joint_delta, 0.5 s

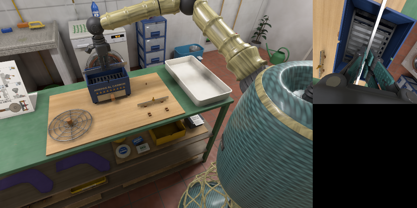R joints 124 45 47 82 -64 -78 -12, 845 -398 208, -1 -1 -100, 61 -79 0, 6. Torso joints 638. Base. Camera 360 395 748, 16 -70 -69, -98 -22 1

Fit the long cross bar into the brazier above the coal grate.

R494495496490501511517494 B500500500
